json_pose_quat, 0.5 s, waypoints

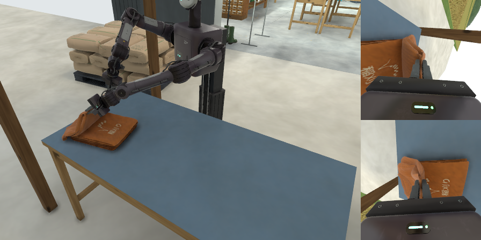R 579 -142 235, 18 -26 -95, -55 77 -32, 7. L 754 -6 231, 48 -68 -56, 32 -45 83, 7. Base. Camera 969 1234 962, -45 -69 -57, -83 55 -1
{"right": {"position": [0.579, -0.142, 0.235], "rotation": [0.046, -0.302, 0.939, -0.155], "gripper": 0.007}, "left": {"position": [0.754, -0.006, 0.231], "rotation": [0.449, 0.840, 0.267, 0.142], "gripper": 0.007}, "base": [0.000, 0.000, 0.000]}

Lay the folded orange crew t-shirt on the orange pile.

{"right": {"position": [0.516, -0.052, 0.120], "rotation": [0.081, -0.294, 0.916, -0.259], "gripper": 0.004}, "left": {"position": [0.694, 0.080, 0.119], "rotation": [0.366, 0.880, 0.280, 0.117], "gripper": 0.005}}
